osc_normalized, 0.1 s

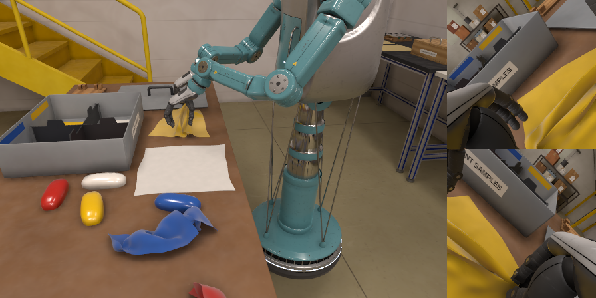R 507 -123 53, 2 0 -100, 100 -4 2, 0, tips 15 34 124, 21 47 125, 5 47 125. L 520 65 51, 0 0 -100, -100 9 0, 48, tips 15 -16 125, 22 -80 126, 3 -78 126. Base. Camera 503 1126 510, -11 -87 -48, -99 13 0

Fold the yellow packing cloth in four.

[0.000, 0.000, 0.000, 0.000, 0.000, 0.000, 1.00, 0.000, 0.000, 0.000, 0.000, 0.000, 0.000, 0.000, 0.000, 0.000, 0.008, -0.014, -0.002, -0.012, 0.007, -0.022, -0.34, 0.000, 0.000, 0.000, 0.000, 0.000, 0.000, -0.003, -0.010, 0.001, 0.000, 0.000, 0.000]
